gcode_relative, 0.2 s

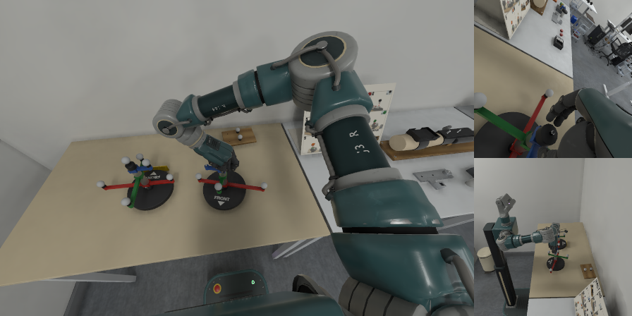R 448 -6 187, 1 0 -100, -27 -96 0, 37, tips 15 21 124, 23 73 125, 6 73 125, -10 40 66, -21 39 60. Base. Head -8 52. Camera 129 -12 632, 61 -8 -79, -14 -99 0

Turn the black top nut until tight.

G91 G1 X0.6 Y-0.4 Z-0.3 A-0.4 B-0.2 C23.3 S37.5
